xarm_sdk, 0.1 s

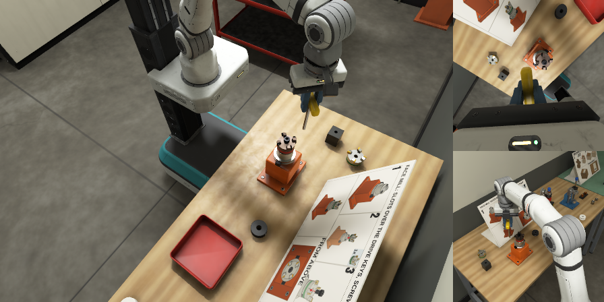R 578 -144 288, -1 0 -100, -72 -70 0, 17. Base. Camera 743 -632 864, -37 39 -84, 80 60 -8
arm.set_servo_cartesian([578.1, -143.6, 287.9, 179.7, 0.3, -45.7])
arm.set_gripper_position(135)
base.move(0.0, 0.0, 0.0)

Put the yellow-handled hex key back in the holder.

arm.set_servo_cartesian([596.7, -96.7, 255.5, 179.9, 0.2, -48.7])
arm.set_gripper_position(3)
